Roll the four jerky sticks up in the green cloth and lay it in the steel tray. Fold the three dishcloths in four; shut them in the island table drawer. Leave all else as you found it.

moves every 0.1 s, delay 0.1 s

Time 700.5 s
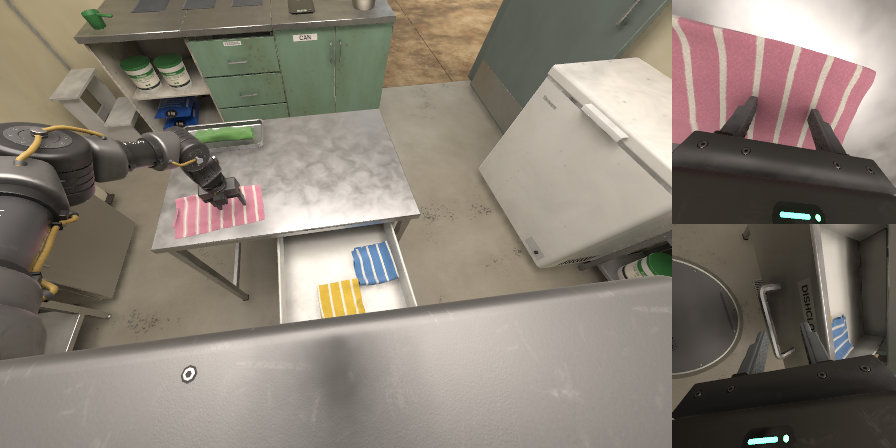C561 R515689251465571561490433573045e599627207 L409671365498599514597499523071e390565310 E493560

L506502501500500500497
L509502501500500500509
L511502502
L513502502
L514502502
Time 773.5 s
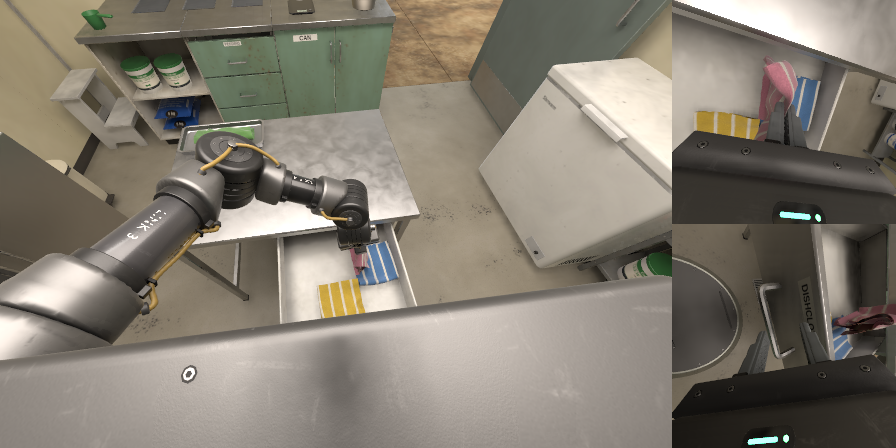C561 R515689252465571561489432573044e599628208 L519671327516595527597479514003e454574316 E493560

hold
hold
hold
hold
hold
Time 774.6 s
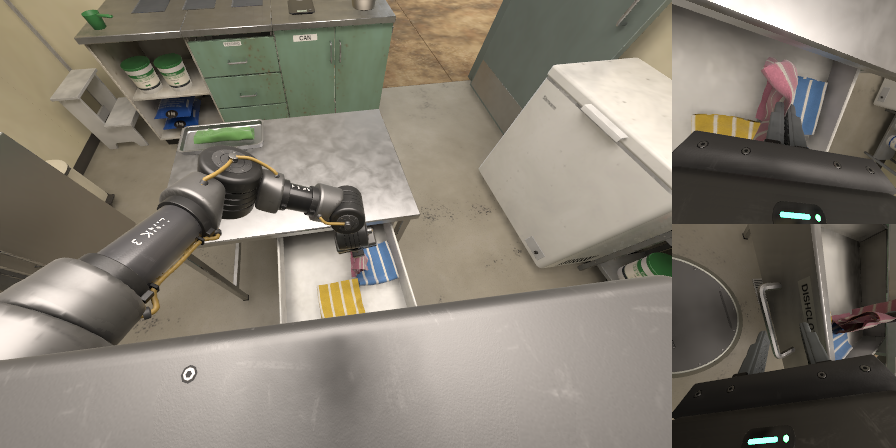C561 R515689252465571561489432573044e599627208 L516677327516595527597479515003e450582314 E493560

L487509498
L486510498500500498500
L486510497
L484510497500500498500
L485510497
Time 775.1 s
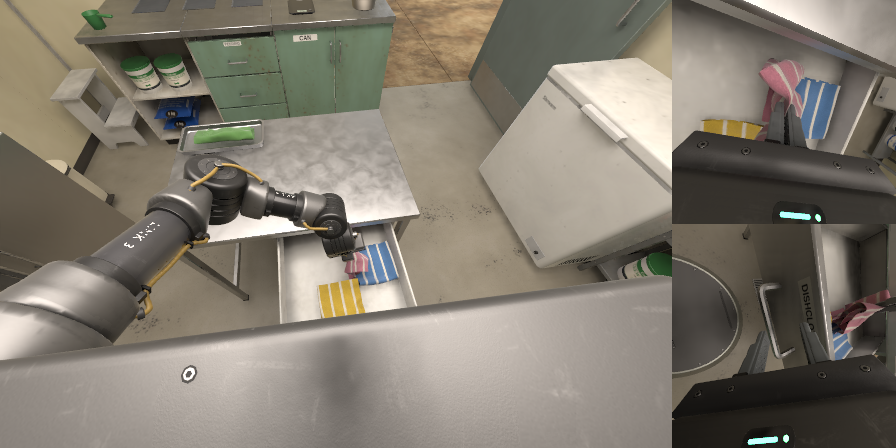C561 R515689252465571561489432573044e599628208 L509682325519594527596476515003e442585314 E493560

L484511498501500498500
L483511497501500498500
L482512497500500498500
L483512497500500498500
L483512497500500497500
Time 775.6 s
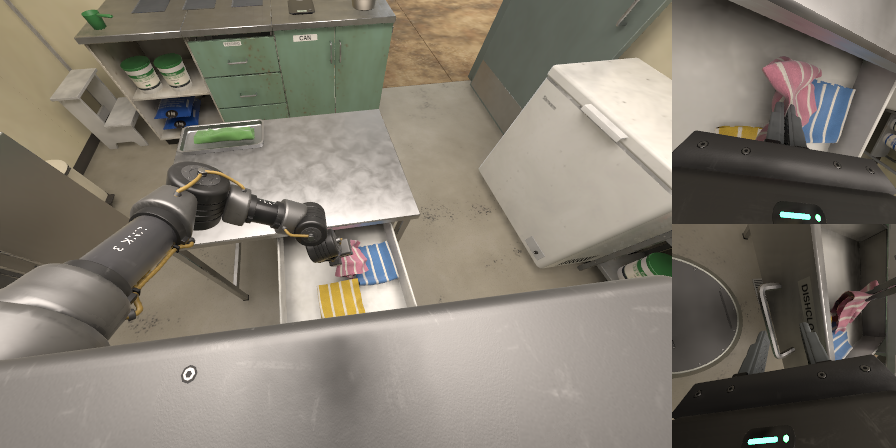C561 R515689252465571561489432573044e599628208 L501688324522594528595473515003e432589313 E493560

L484511497
L483512498501500498500e484504497
L484513497
L485513497500501498500
L486512497500501498500e481511492
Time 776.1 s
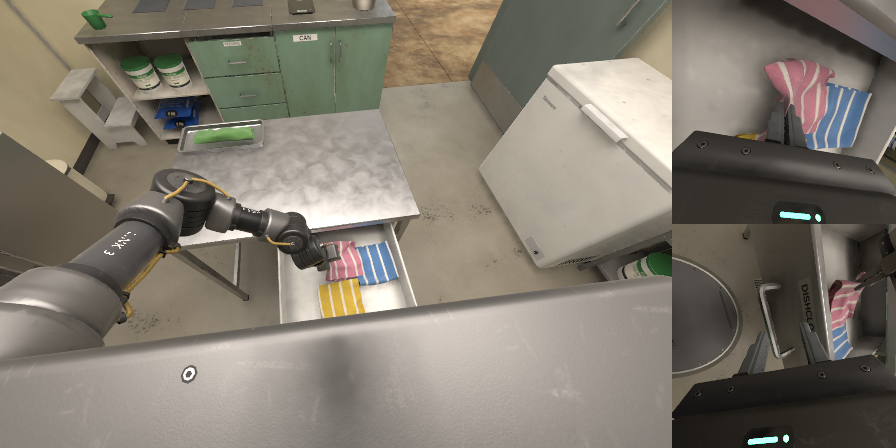C561 R515689252465571561489432573044e599628208 L493695323525593528594470515003e424591311 E493560

L486512498500500498500e479514489
L485512498e481513489
L486512498501500498500
L486511498501500498500
L486510498e484508491
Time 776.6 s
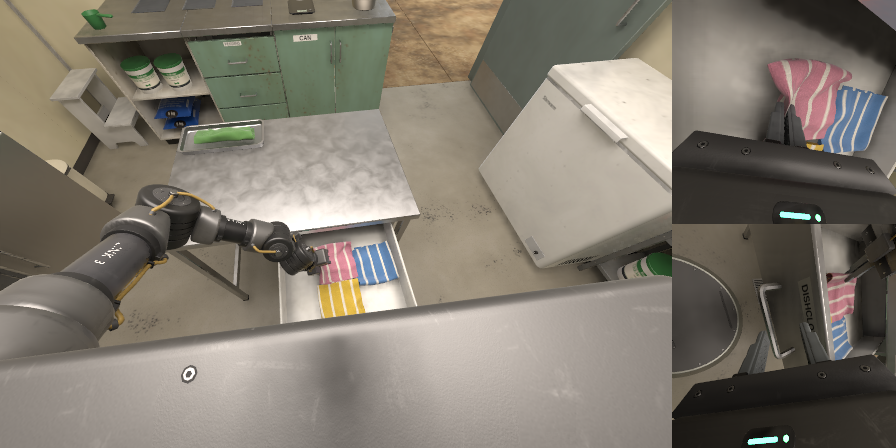C561 R515689252465571561489432573044e599628208 L485701322527592529593468514003e415597306 E493560

L486509498500500499500e483511488
L486509498500500499500e483510488
L487508497e487506492
L492504499501500499500e493502497
hold
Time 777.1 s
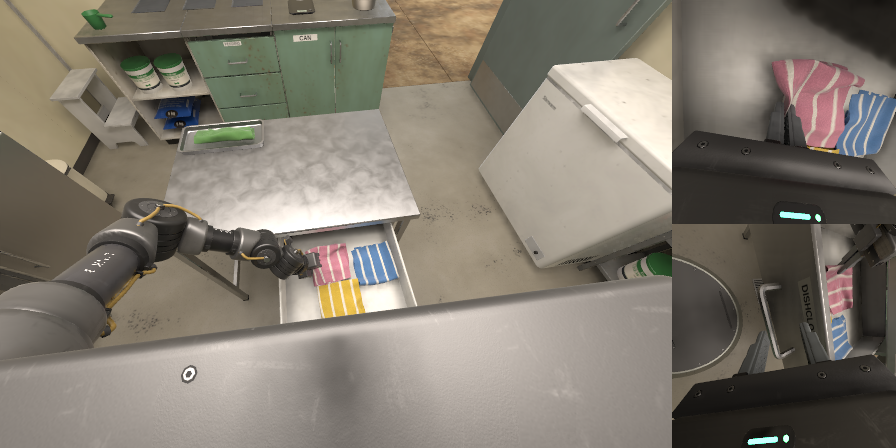C561 R515689252465571561489432573044e599628208 L479704321529591529593466514003e409600302 E493560

L500501500500500500500
hold
hold
hold
L499500500500500500510
L499500500500500500505
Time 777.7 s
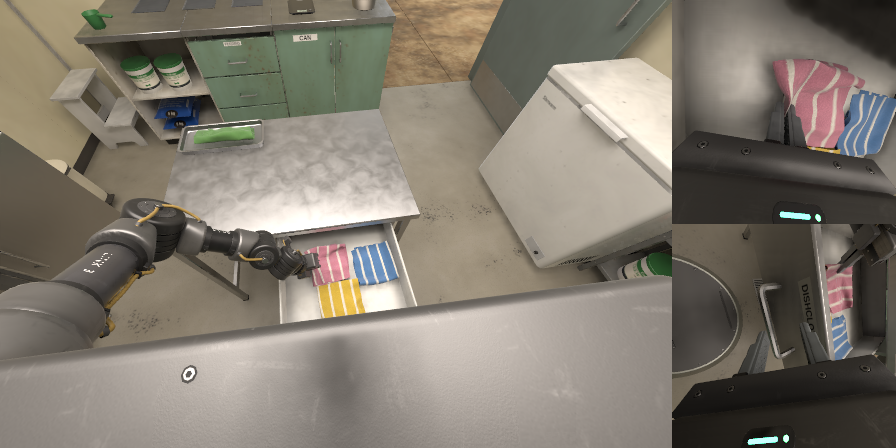C561 R515689252465571561489432573044e599628208 L479704321529591529593466514005e408600302 E493560

L499500500500500500509
L499499499
L499498499500500500514
L498497499
L498496499
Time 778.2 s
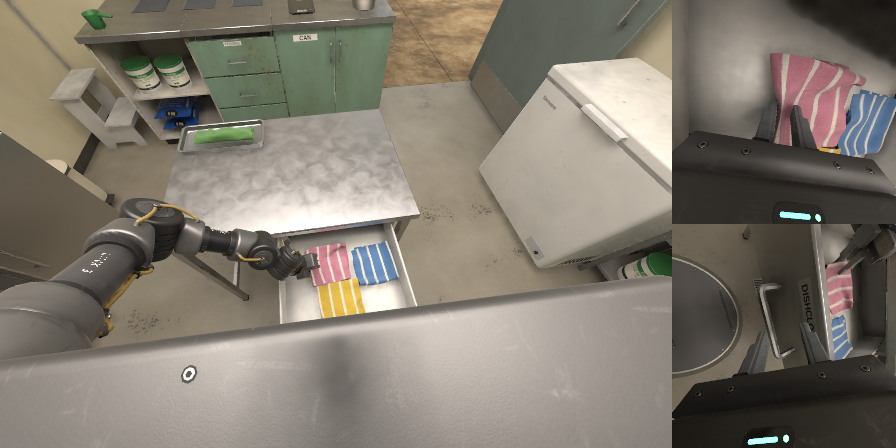C561 R515689252465571561489432573044e599627208 L478704321529591529593466514020e407600302 E493560

L497495498
L497493498
L495490497
L494488496500500500503
L494487495
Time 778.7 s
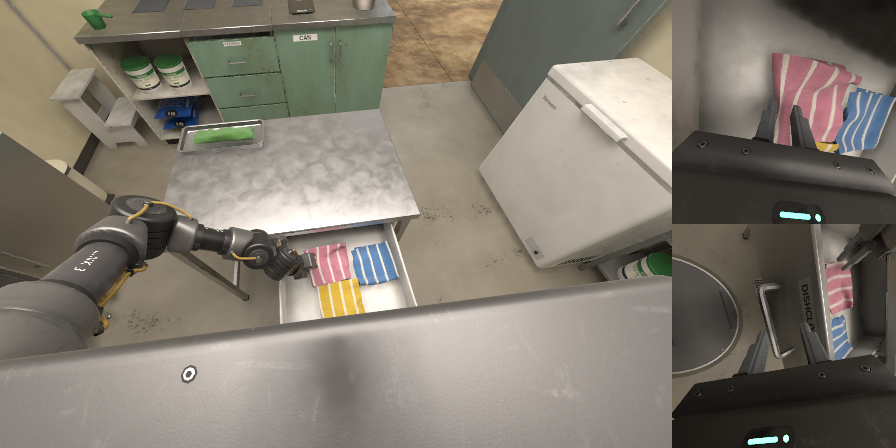C561 R515689252465571561489432573044e599627208 L476700319529591529593466514020e404597302 E493560

L494486495500500500504
L493485496
L493483495499500501500
L493482494499500502500
L492480494498501503505
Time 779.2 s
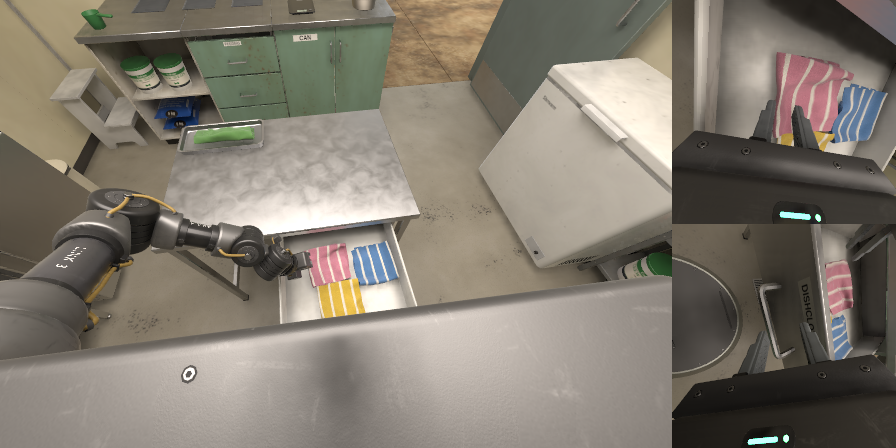C561 R515689252465571561489432573044e599627208 L473692317528592529593467515024e399592303 E493560

L492478494498501503500
L492476494498501504500e498479510
L491474493498500504500e500478511
L491471493498500504505e500476511
L491469492498500504500e500475511
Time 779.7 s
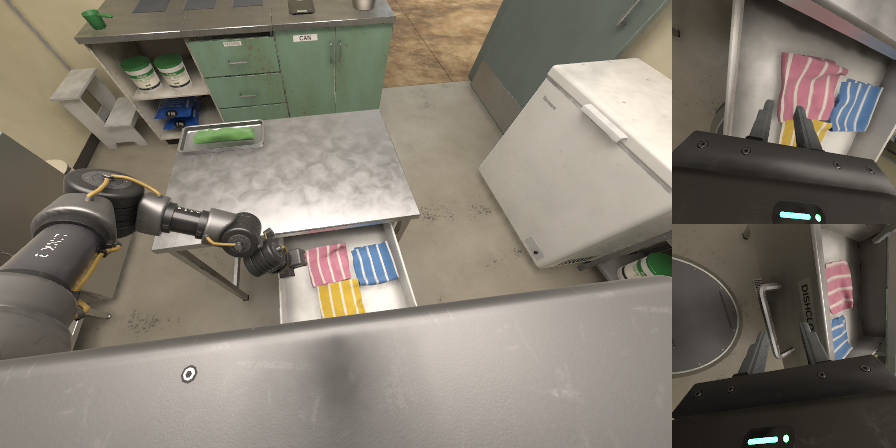C561 R515689252465571561489432573044e599628208 L468679313523594525595473515034e397582308 E493560

L493475494e501479509
L496487497e501489505
L498497499499501501500
L500500500
hold
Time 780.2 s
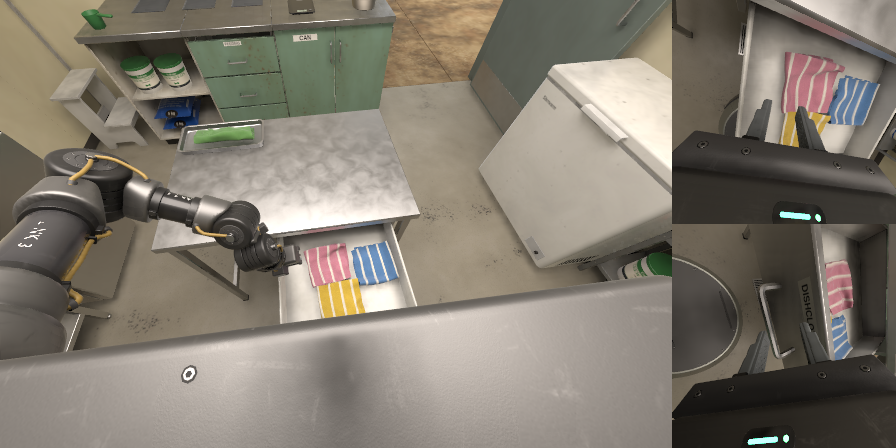C561 R515689252465571561489432573044e599627208 L466672312520595524596476514034e397577310 E493560

hold
hold
hold
L501500500
hold
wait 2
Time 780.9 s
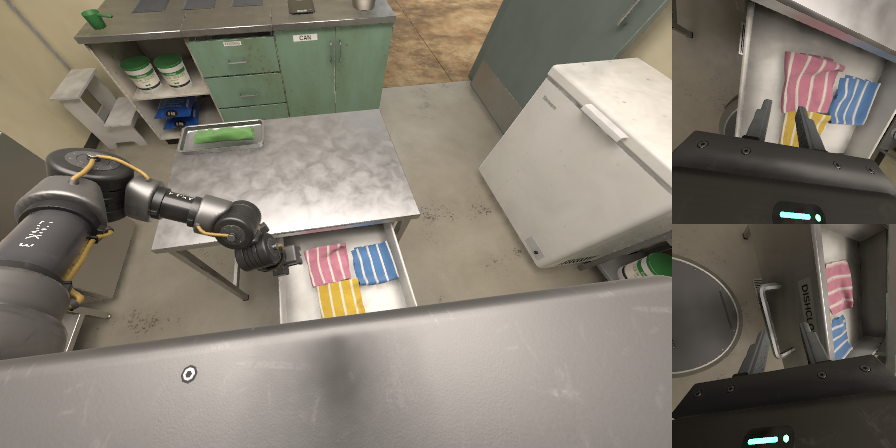C561 R515689252465571561489432573044e599627208 L467672312520595524596476514034e398577310 E493560

R498508499 L494494499500500501505
R497516499500501500496 L488487499499500503511
R496519500 L484482500499500504500
R496517500500500500493 L482480500498500505516
R496515502 L478479499498500505500
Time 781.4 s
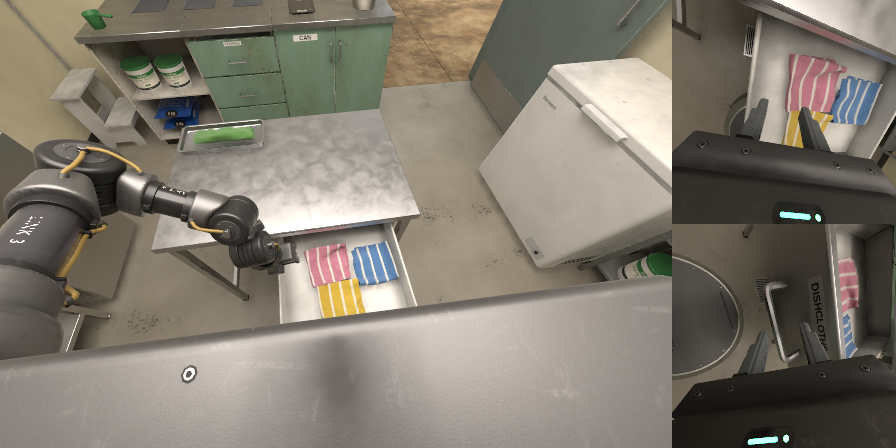C561 R514695251466571561489432573037e596629209 L462667311517596523597480514051e396570312 E493560

R497515504500500500496 L474477499498500506508
R497513506 L471476499498500506500
R498510506 L470476499498500506506
R498507506 L469477499499500505500
R498505504499500500497 L470479499499500505506e483474494
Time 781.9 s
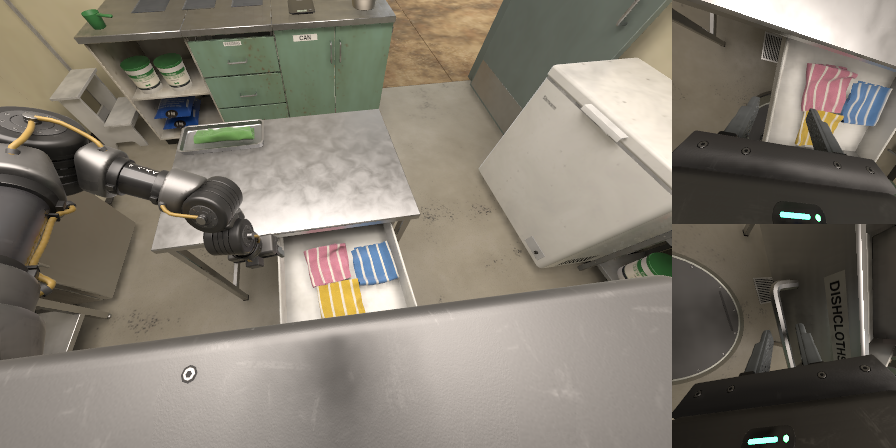C561 R513702254466571561489432573033e594631211 L448655311507598520598490515066e390557311 E493560

R498503503e499502506 L470481499499500504500e483475492
R499502501500500500493 L472483498498500504500
L476487498498500503500
R500499500500500500492 L480487499499500502504
L482489499500500502500
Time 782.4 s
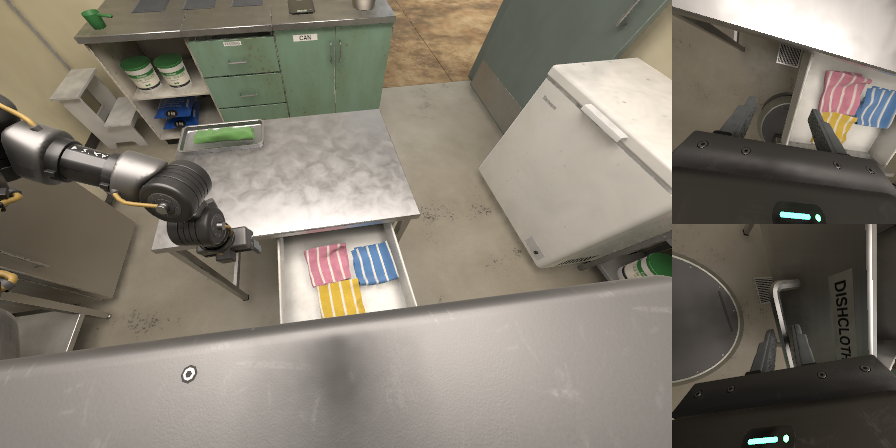C561 R512703255466571561489432573016e593632212 L434647310501598518599496515076e381547306 E493560

R500500500500500500494 L483490500
L484492500500500501500
R500500500500500500494 L486493500499500501504
R500500500500500500494 L488494500499500502500
R500500500500500500494 L491495500
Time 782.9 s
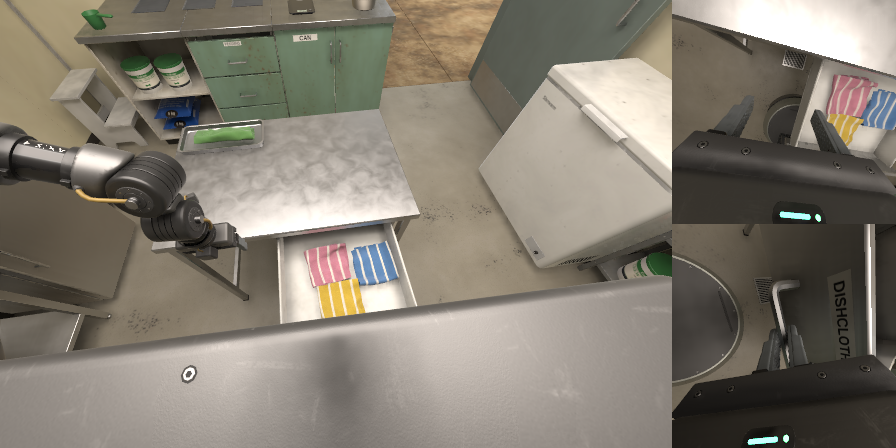C561 R512703255466571561489432573012e594632213 L426642310499599517599498515080e374543302 E493560

L495497500
L498499500
hold
hold
hold
hold
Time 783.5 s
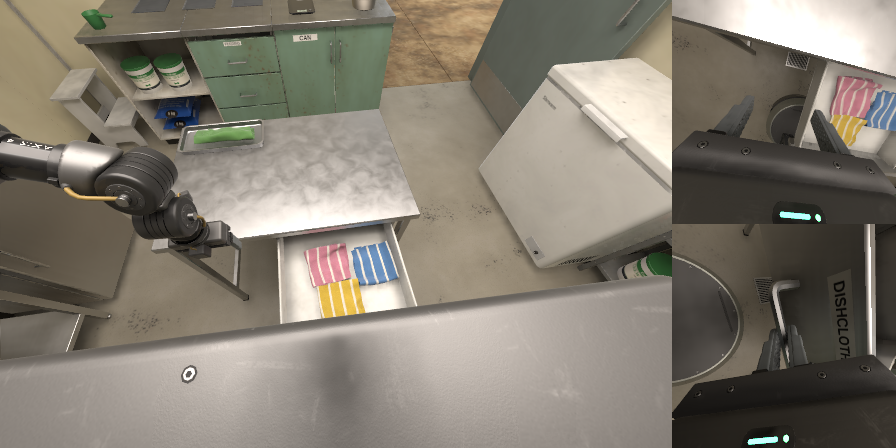C561 R512703255466571561489432573012e593632212 L424641310498599517599499515080e373542301 E493560

R500500501
R500500502
R500500503
R499500505
R499500508
R499500509
R499500510
R498500511
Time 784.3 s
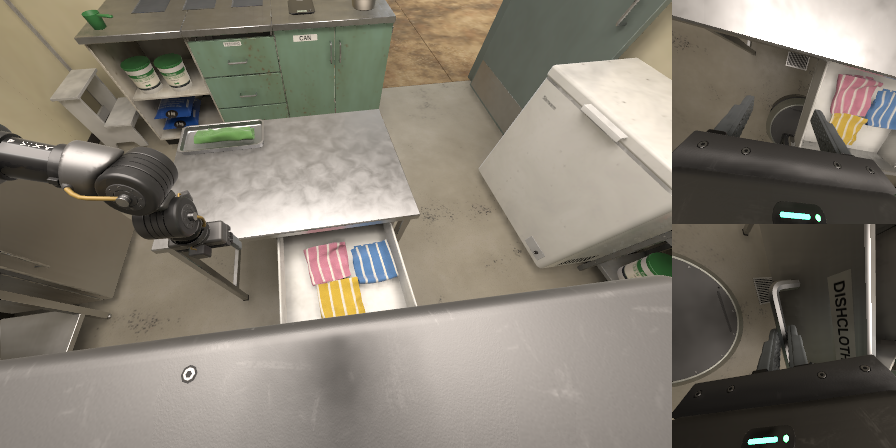C561 R512703257465571561489433573012e593632214 L424641310498599517599499515080e373542301 E493560

R498500514
R497500517
R497500520
R497500522
R497500523
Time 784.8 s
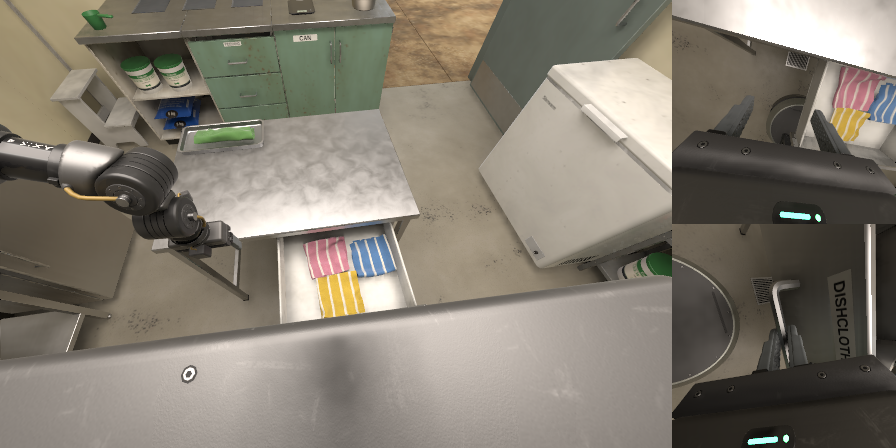C561 R511703264466572561489433573012e593634218 L424641310498599517599499515080e373542301 E493560

R496500524
R496500524
R497500523
R497500522
R497500521
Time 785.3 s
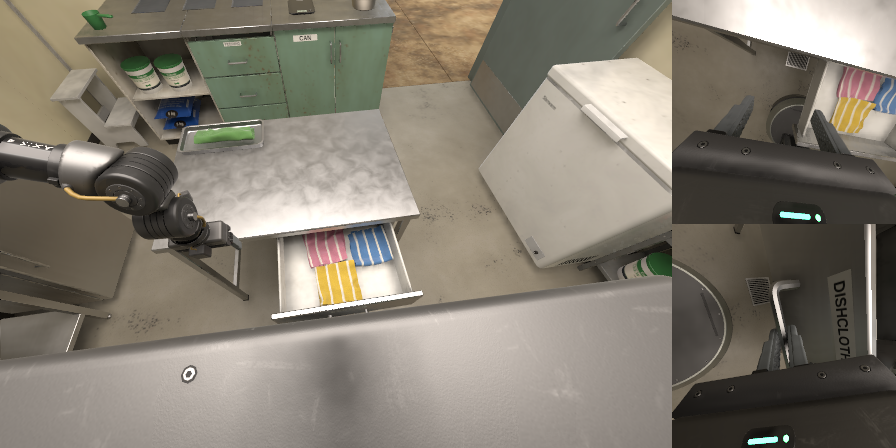C561 R509703274466572561489433573012e592635225 L424641310498599517599499515080e373542301 E493560

R497500519
R498500516
R498500513
R498500511
R499500509
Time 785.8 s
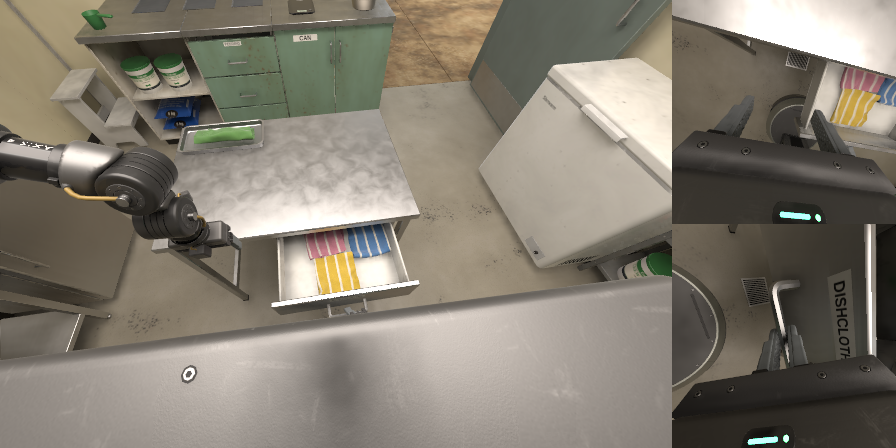C561 R508703282465572561489433573012e592636229 L424641310498599517599499515080e373542301 E493560

R499500508
R499500507
R499500506
hold
hold
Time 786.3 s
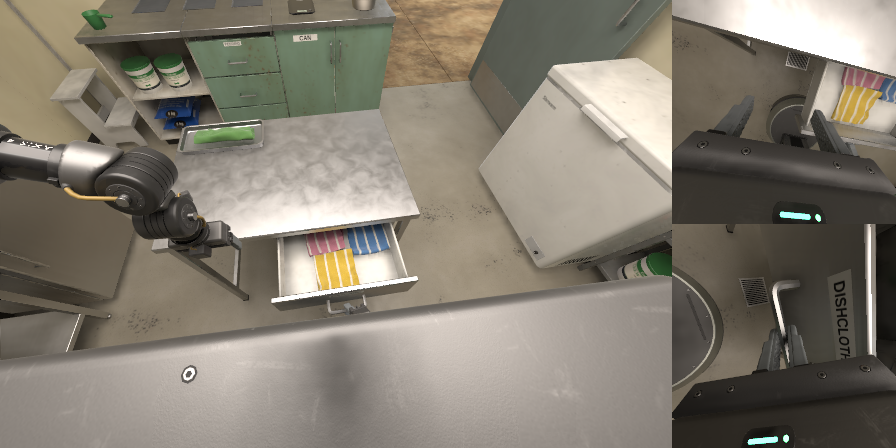C561 R508703284466572561489433573012e591637230 L424641310498599517599499515080e373542301 E493560

R500500503
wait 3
R500500504
R499500507
R499500510
R498500511
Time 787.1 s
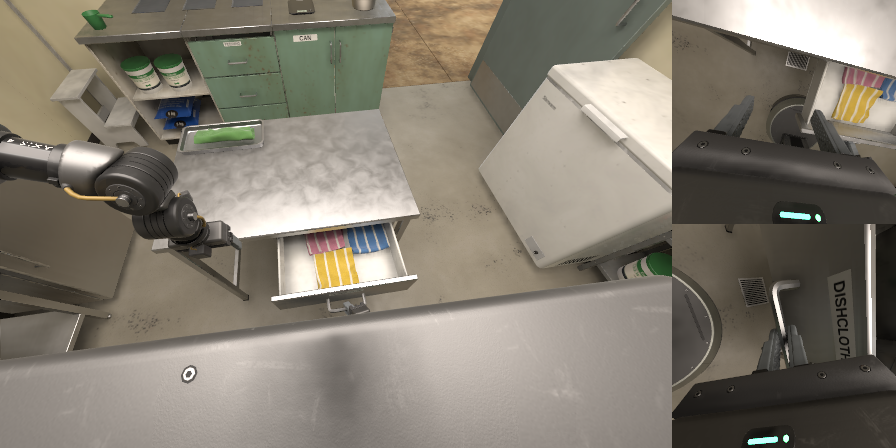C561 R507703286466572561489433573012e591637231 L424641310498599517599499515080e373542301 E493560

R498500512
R498500513
R498500515
R497500518
R497500520
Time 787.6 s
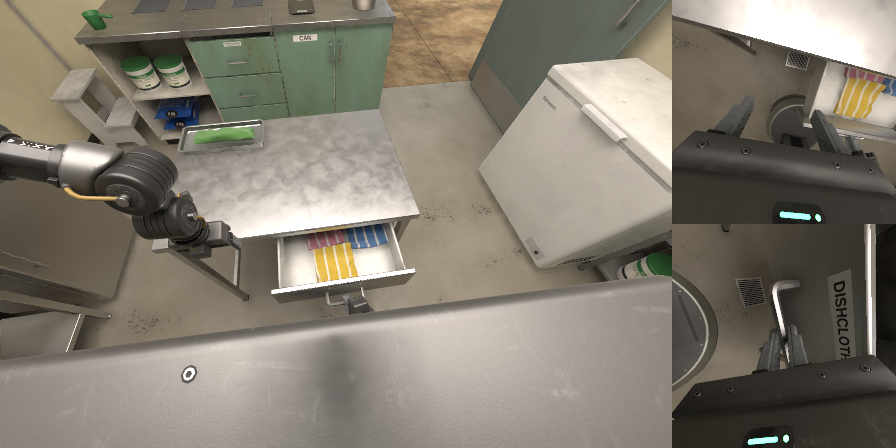C561 R507703292466572561489433573012e590638235 L424641310498599517599499515080e373542301 E493560

R497500521
R497500521
R497500523
R497500524
R496500525
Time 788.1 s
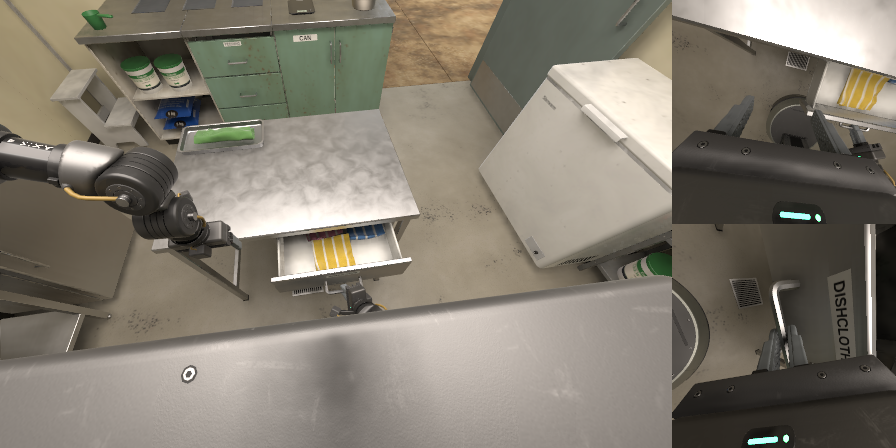C561 R505703302465572561489433573012e589638242 L424641310498599517599499515080e373542301 E493560

R496500524
R496500525
R496500524
R496500524
R497500523
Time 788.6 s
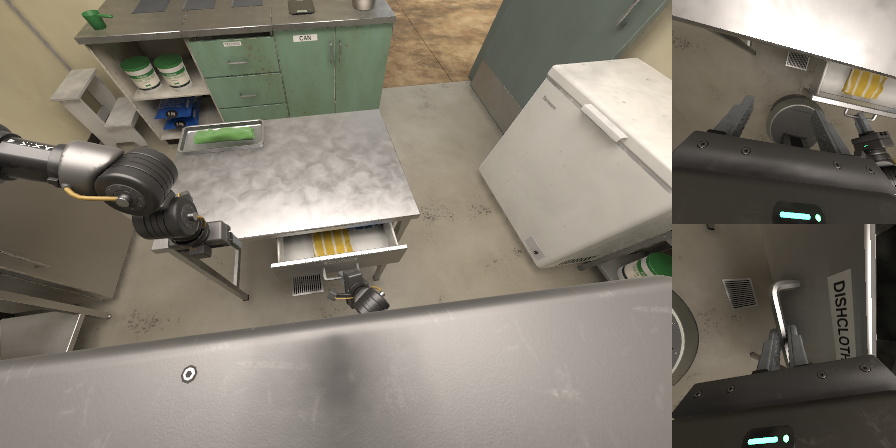C561 R503703313465572561489433573012e587639249 L424641310498599517599499515080e373542301 E493560

R497500523
R497500522
R497500522
R497500520
R497500518
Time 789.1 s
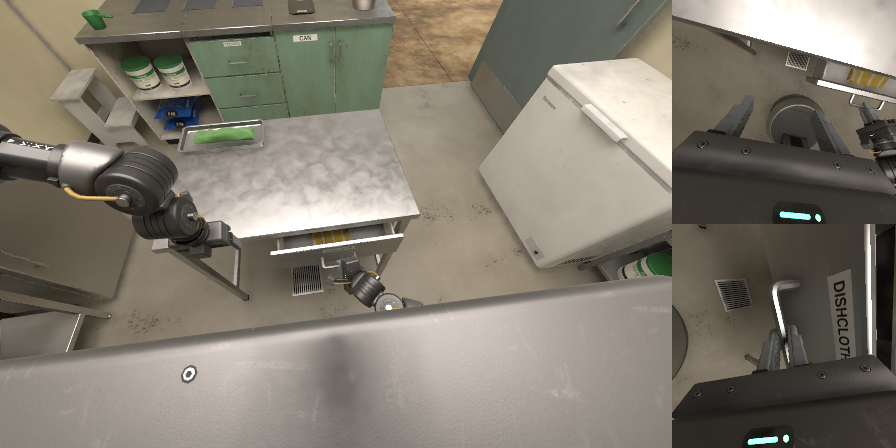C561 R502703324465572561489433573012e584639256 L424641310498599517599499515080e373542301 E493560

R498499516
R498499515
R498499513
R498499512
R499499510
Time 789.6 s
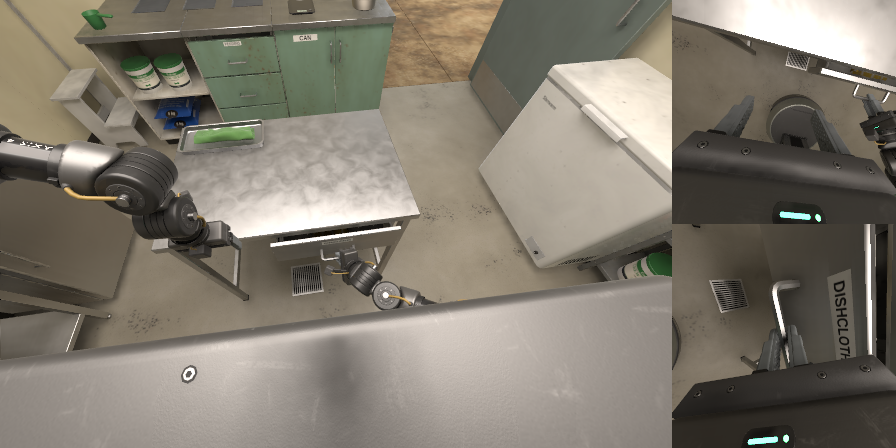C561 R501703330465572561489433573012e582638260 L424641310498599517599499515080e373542301 E493560

R499499510
R499499509
R499499508
R499499505
hold
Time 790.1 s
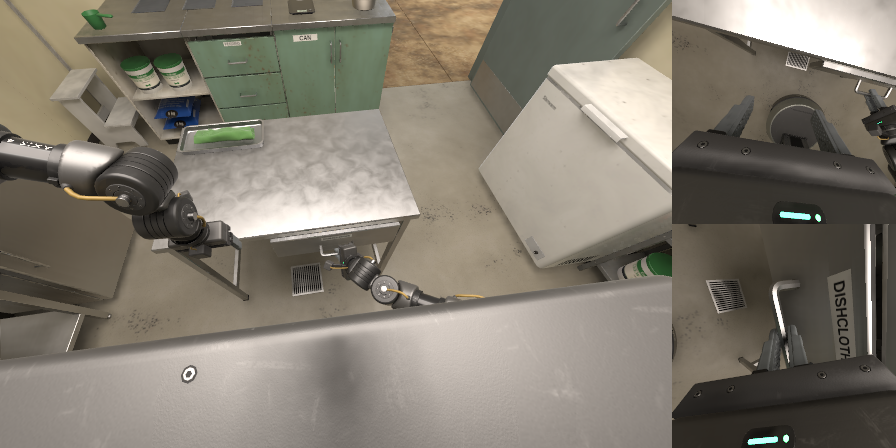C561 R500703334465572561489433573012e581638262 L424641310498599517599499515080e373542301 E493560

R500499502
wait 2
R500499502
R500499504
R499499506
R499499507
R499499507
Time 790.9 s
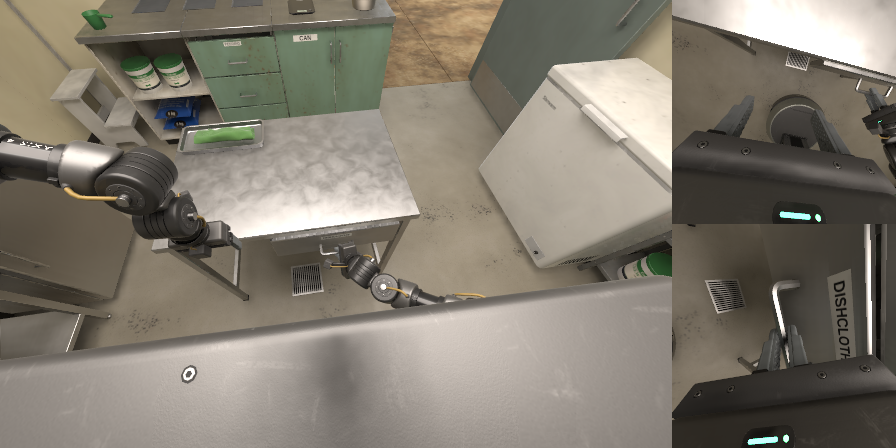C561 R500703335465571561489433573012e581638263 L424641310498599517599499515080e373542301 E493560

R499499506
R500499504
R500499502
R500499501
R500499500
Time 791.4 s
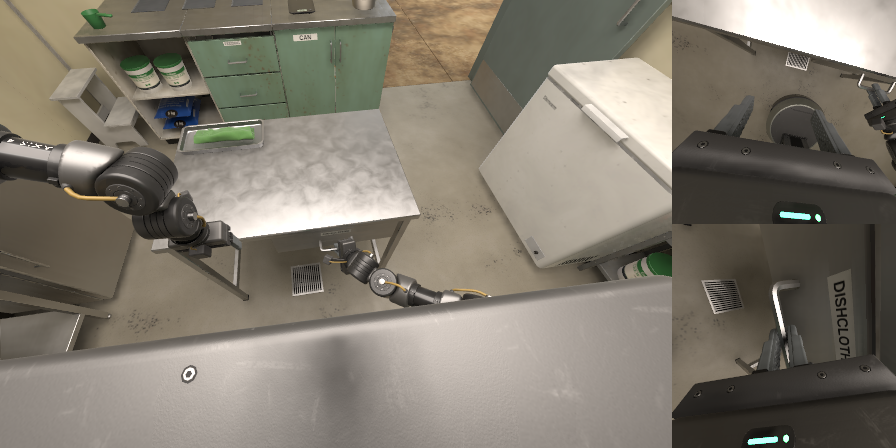C561 R500703338465571561489432573012e580638264 L424641310498599517599499515080e373542300 E493560

R500499500
R500499501
R500499502
R500499503
R500499503
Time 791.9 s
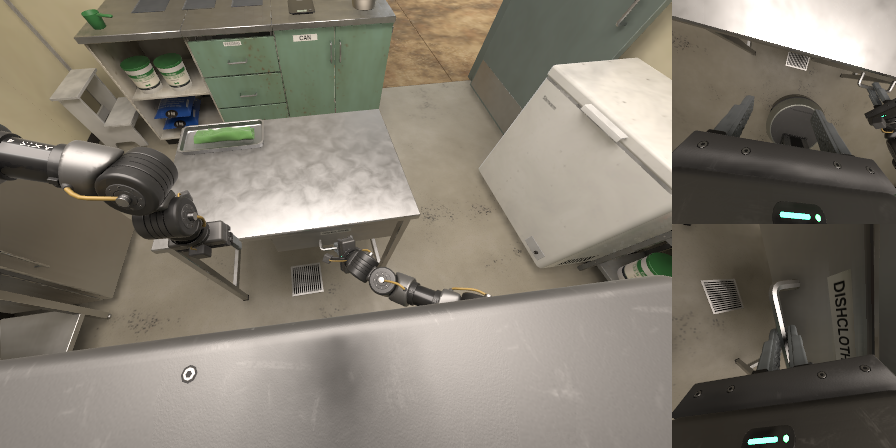C561 R500703339465571561489432573012e579638265 L424641310498599517599499515080e373542301 E493560

R500499504
R500499505
R499499506
R500500500500500500500
hold
hold
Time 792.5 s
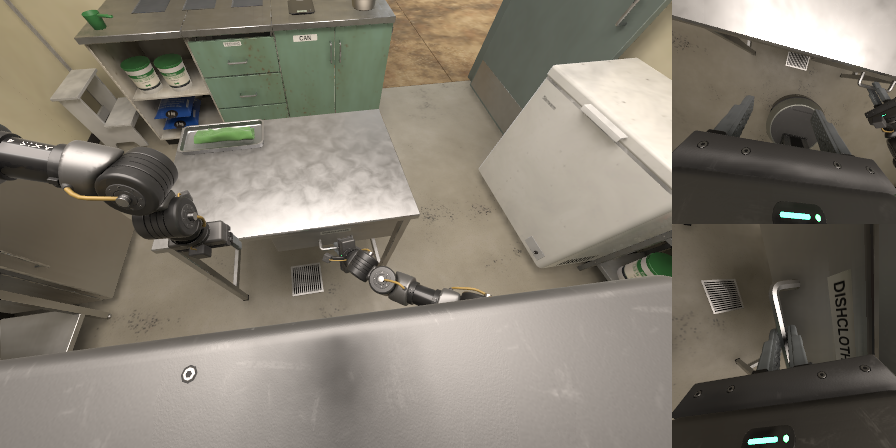C561 R500703339465572561489433573012e579638265 L424641310498599517599499515080e373542301 E493560

hold
R500500501
hold
R500500501500500500508
R500499501
R500499501500500501510
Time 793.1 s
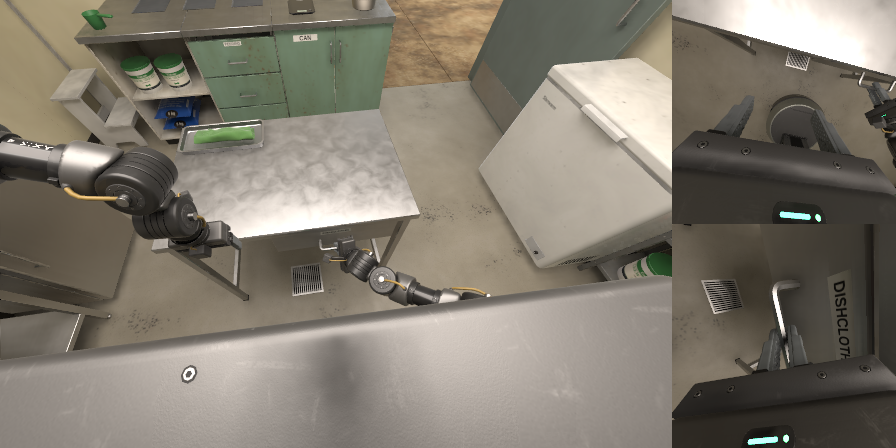C561 R500703339465572561489433573012e579638265 L424641310498599517599499515080e373542301 E493560

R500499501501500501508
R501500499500500500508
hold
hold
R500500499
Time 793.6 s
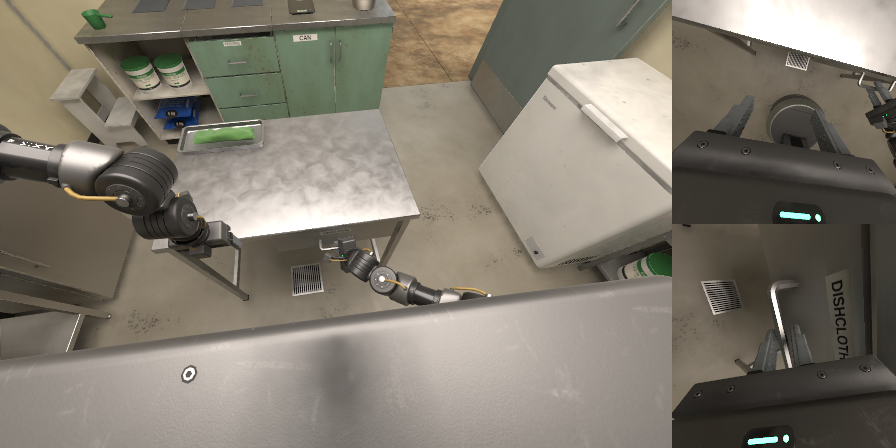C561 R500703339465571561490433573028e580638265 L424641310498599517599499515080e373542301 E493560

R500499499500500500503
R501498498
R502495496
R504492492
R506488489500500500505
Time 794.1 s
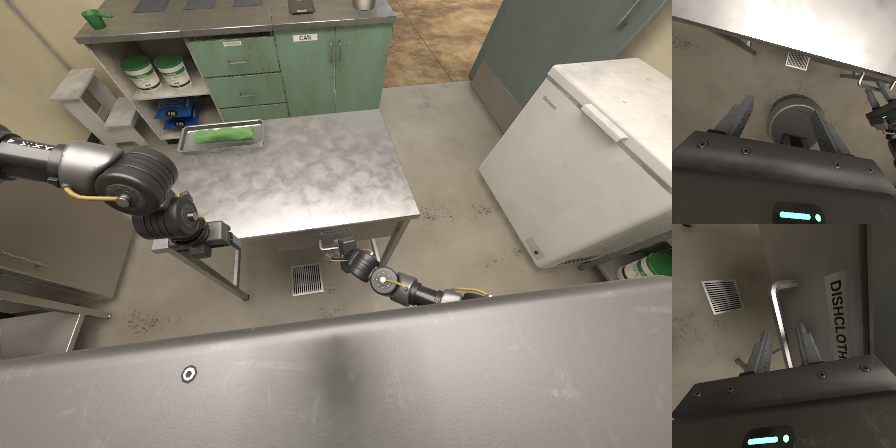C561 R500701338465571561490433573033e581638264 L424641310498599517599499515080e373542301 E493560

R508485487
R509484486500500500508
R510483486
R512483485500500500508
R516481483
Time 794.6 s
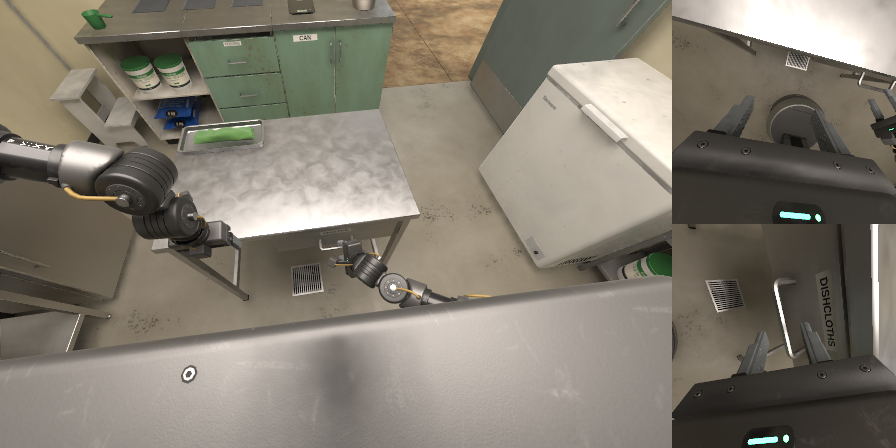C561 R505693331465571561489433573052e590637259 L424641310498599517599499515080e373542301 E493560

R519479482501500500508
R523478480
R526477478500500500508
R529475476
R530474476
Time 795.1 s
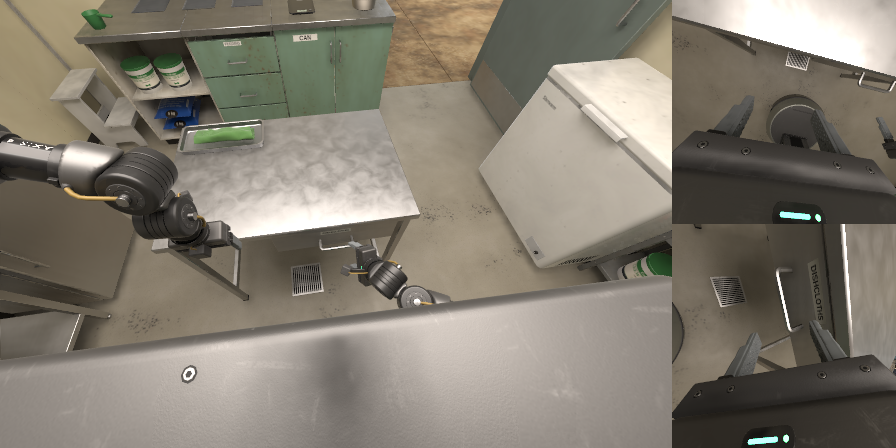C561 R516682321465571561489433573070e604632252 L424641310498599517599499515080e373542301 E493560

R522481483
R511491492
hold
hold
hold
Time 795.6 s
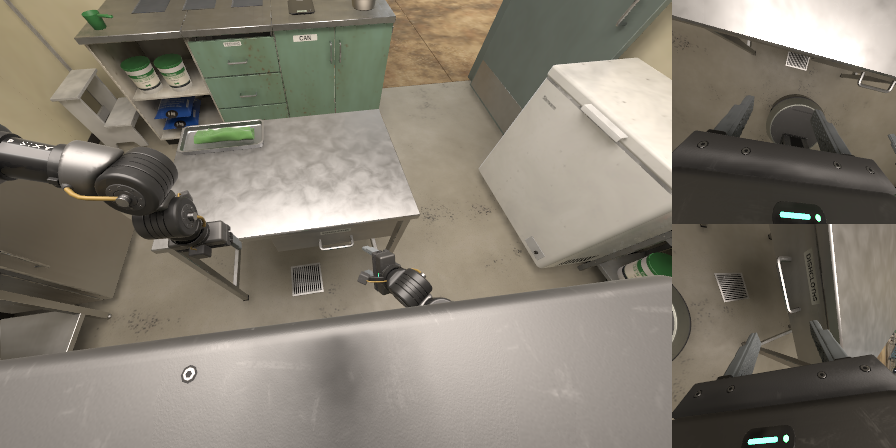C561 R523676315465571561489433573070e610629248 L424641310498599517599499515080e373542301 E493560

R500500500
hold
hold
hold
hold
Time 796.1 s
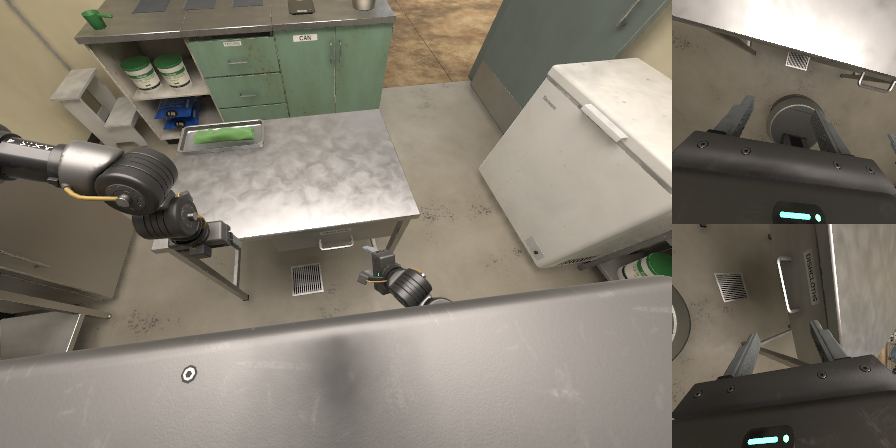C561 R523676315465571561489433573070e610629248 L424641310498599517599499515080e373542301 E493560

hold
hold
hold
hold
hold
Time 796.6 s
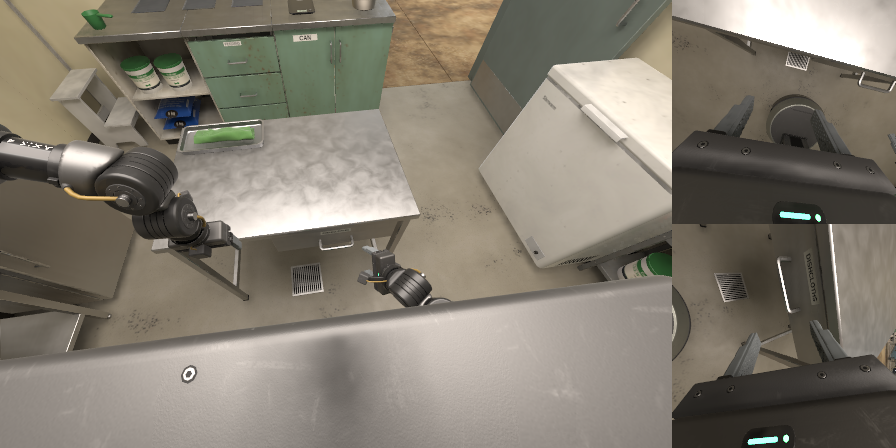C561 R523676315465571561490433573070e610629248 L424641310498599517599499515080e373542301 E493560

hold
hold
hold
hold
hold
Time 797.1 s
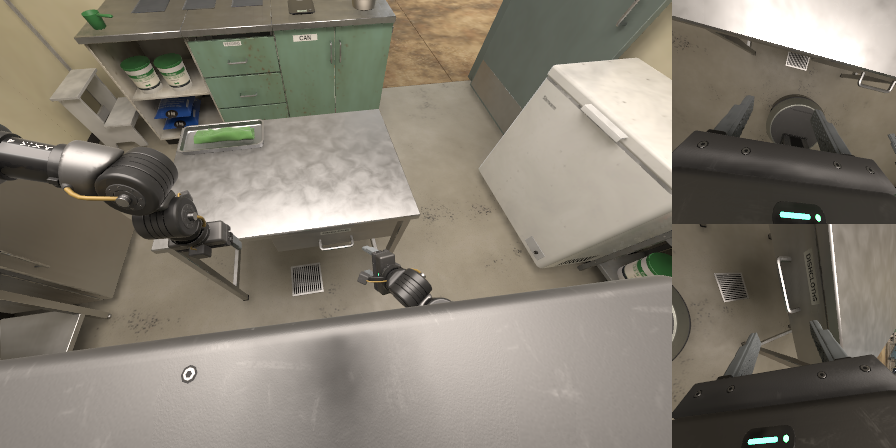C561 R523676315465571561490433573070e610629248 L424641310498599517599499515080e373542301 E493560

done
